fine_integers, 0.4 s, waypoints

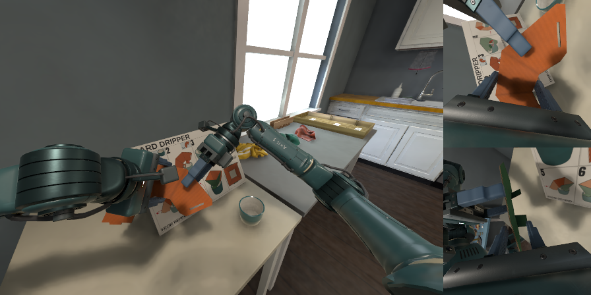R 415 -30 1038, -24 73 -64, 67 -35 -65, 38. L 430 38 1041, 68 -33 -66, -58 31 -75, 77. Base. Camera 117 -25 1284, 85 -24 -46, -27 -96 0
41542,-2993,103773,-20529,-9613,-1237,3842,43002,3783,104088,-13070,21472,-9675,7668,0,0,0

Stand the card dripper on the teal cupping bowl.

41282,-2814,103975,-20523,-9614,-1239,42,42996,3759,104085,-13075,21470,-9672,7080,3,-1,0
